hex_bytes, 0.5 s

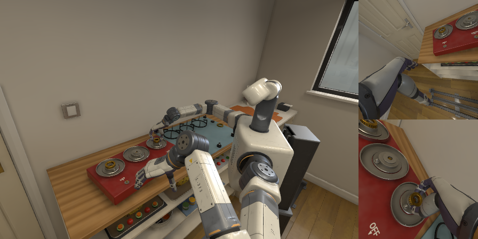R -115 642 1032, 0 100 0, -99 0 17, 37, tips 15 20 124, 24 72 125, 6 72 125, -11 43 56, -22 42 51. L -45 463 450, 0 100 0, 98 0 -22, 96, tips 15 12 123, 21 -106 124, 4 -106 125, -13 -107 122, -28 -104 102. Base. Camera 754, 3 42 91, 100 -6 0

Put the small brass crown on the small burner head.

8007FF853800800800C5C80180D800800800800800800800800800800800800800800800800800800800000800800800800800800800800800800800800800800800800800800
